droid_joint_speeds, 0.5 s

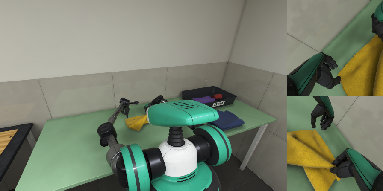R joints 83 26 -52 71 57 -70 7, 706 -111 48, 0 1 -100, 89 46 0, 0, tips 15 38 126, 21 52 126, 2 51 126, -13 47 122, -27 49 109. L joints 99 17 -75 54 62 -65 27, 748 80 55, -3 1 -100, -98 19 3, 30, tips 15 -25 124, 21 -69 125, 4 -70 125, -13 -70 122, -28 -72 109. Torso joints 143. Base. Camera -271 288 774, 84 -30 -45, -34 -94 1

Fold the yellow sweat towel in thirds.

[-0.08, 0.21, 0.04, 0.53, -0.09, -0.22, 0.43, 1.00, 0.000, 0.000, 0.000, 0.000, 0.000, 0.000, 0.000, 0.000, 0.000, 0.000, 0.000, 0.000, 0.000, 0.000, 0.000, 0.00, 0.00, 0.00, 0.00, 0.00, 0.00, 0.00, 0.69, 0.000, 0.000, 0.000, 0.000, 0.000, 0.000, 0.000, 0.000, 0.000, 0.000, 0.000, 0.000, 0.000, 0.000, 0.000, 0.000, 0.000, 0.000, 0.000]
